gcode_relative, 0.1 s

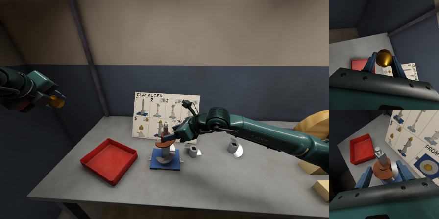R 485 -6 1082, 38 66 -64, 86 -51 -1, 68. L 462 423 1235, 70 25 -66, 67 -54 51, 40. Base. Camera 120 5 1411, 87 4 -50, 5 -100 0

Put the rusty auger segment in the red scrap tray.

T1 G91 G1 X3.2 Y5.2 Z-7.3 A0.2 B-0.2 C0.0 S67.6
T2 G91 G1 X0.0 Y0.0 Z0.0 A0.0 B0.0 C0.0 S29.5
